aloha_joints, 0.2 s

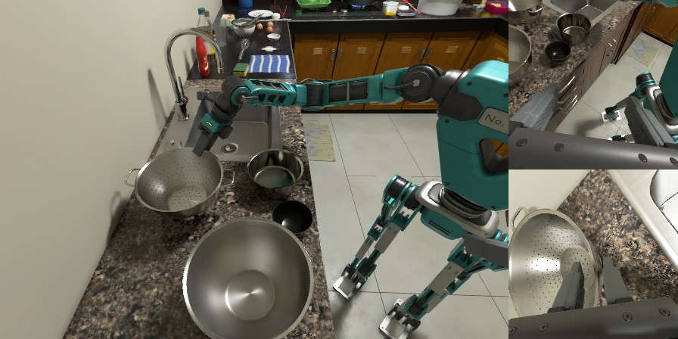R joints 22 64 4 83 -129 78 62, 499 -606 127, 53 -23 -82, -82 -37 -43, 29. L joints 80 44 -58 111 123 -75 140, 367 36 280, -20 -75 -63, -96 29 -4, 94. Torso joints 222. Camera 773 -52 639, -46 -53 -71, -74 68 -3
[1.396, 0.764, -1.008, 1.929, 2.148, -1.305, 2.450, 1.00, 0.391, 1.109, 0.068, 1.448, -2.251, 1.365, 1.081, 0.30, 0.222]

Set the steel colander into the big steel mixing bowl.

[1.396, 0.764, -1.007, 1.929, 2.148, -1.305, 2.450, 1.00, 0.409, 1.092, 0.044, 1.418, -2.267, 1.341, 1.072, 0.21, 0.222]
